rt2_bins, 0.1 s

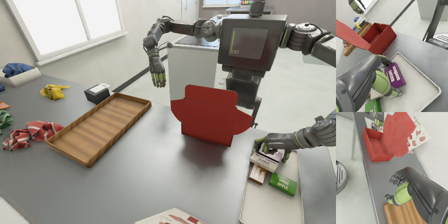R 377 -355 1023, -1 -1 -100, 65 76 -2, 40, tips 15 19 124, 21 74 126, 4 74 126, -13 74 122, -27 76 110. L 471 242 881, -1 -1 -100, 16 99 -1, 82, tips 15 1 124, 24 -95 125, 7 -95 125, -10 -40 66, -21 -39 59. Base. Camera 1053 153 1450, -65 -46 -60, -54 84 -6

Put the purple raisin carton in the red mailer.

0 128 128 128 128 128 128 150 128 128 128 128 128 128 128 128 128 128 128 128 128 128 128 128 128 128 128 128 128 61 128 126 128 128 130 128 128 129 128 128 128 128 128 128 128 128 128 128
